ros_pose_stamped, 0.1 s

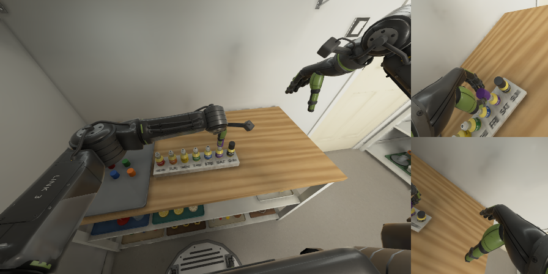R 468 -393 1120, 0 0 -100, 100 0 0, 96, tips 15 -12 123, 21 106 124, 4 106 125, -13 107 122, -28 104 102. L 501 -143 920, 0 -2 -100, -94 34 -1, 20, tips 15 -29 124, 24 -64 125, 6 -64 125, -10 -43 56, -22 -42 51. Base. Camera 103 -16 1359, 69 -10 -71, -15 -99 0
right_pose: {position: {x: 0.4683, y: -0.3929, z: 1.1197}, orientation: {x: -0.707, y: -0.707, z: -0.001, w: 0.001}}
right_gripper: {position: 0.0960}
right_thumb: {thumb_x: 0.0150, thumb_y: -0.0120, thumb_z: 0.1231}
right_index: {index_x: 0.0211, index_y: 0.1056, index_z: 0.1242}
right_middle: {middle_x: 0.0040, middle_y: 0.1063, middle_z: 0.1253}
right_ring: {ring_x: -0.0125, ring_y: 0.1067, ring_z: 0.1216}
right_little: {little_x: -0.0281, little_y: 0.1044, little_z: 0.1022}
left_pose: {position: {x: 0.5010, y: -0.1427, z: 0.9204}, orientation: {x: 0.573, y: -0.820, z: 0.008, w: 0.007}}
left_gripper: {position: 0.0200}
left_thumb: {thumb_x: 0.0151, thumb_y: -0.0287, thumb_z: 0.1237}
left_index: {index_x: 0.0242, index_y: -0.0638, index_z: 0.1251}
left_middle: {middle_x: 0.0059, middle_y: -0.0635, middle_z: 0.1247}
left_ring: {ring_x: -0.0105, ring_y: -0.0431, ring_z: 0.0559}
left_little: {little_x: -0.0220, little_y: -0.0419, little_z: 0.0511}
base: {forward: 0.0000, left: 0.0000, turn_left: 0.000}

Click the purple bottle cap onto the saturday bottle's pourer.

right_pose: {position: {x: 0.4685, y: -0.3926, z: 1.1197}, orientation: {x: -0.707, y: -0.707, z: -0.001, w: 0.001}}
right_thumb: {thumb_x: 0.0149, thumb_y: -0.0120, thumb_z: 0.1231}
left_pose: {position: {x: 0.5004, y: -0.1423, z: 0.9087}, orientation: {x: 0.573, y: -0.819, z: 0.021, w: 0.014}}
left_gripper: {position: 0.0053}
left_thumb: {thumb_x: 0.0180, thumb_y: -0.0498, thumb_z: 0.1167}
left_index: {index_x: 0.0219, index_y: -0.0513, index_z: 0.1213}
left_middle: {middle_x: 0.0057, middle_y: -0.0545, middle_z: 0.1208}
left_ring: {ring_x: -0.0107, ring_y: -0.0434, ring_z: 0.0556}
left_little: {little_x: -0.0216, little_y: -0.0419, little_z: 0.0512}
base: {forward: -0.0001, left: 0.0002, turn_left: 0.000}
